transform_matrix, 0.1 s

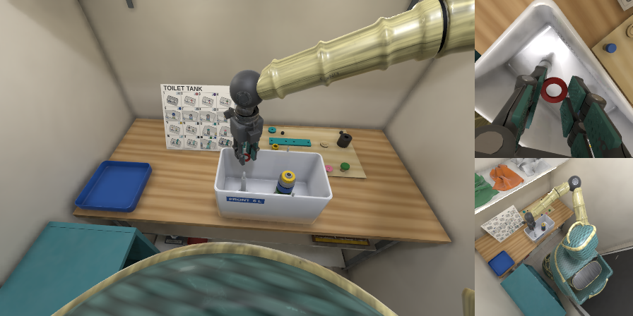R 546 105 229, 1 -1 -100, 68 -73 1, 30. Base. Camera 125 20 703, 63 17 -75, 26 -97 0
matrix: 0.734 0.679 0.007 0.546 0.679 -0.734 -0.008 0.105 0.000 0.011 -1.000 0.229; gripper: 0.030
base: 0.000 0.000 0.000

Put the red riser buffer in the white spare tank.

matrix: 0.774 0.633 -0.004 0.524 0.633 -0.774 -0.002 0.107 -0.004 -0.001 -1.000 0.210; gripper: 0.021
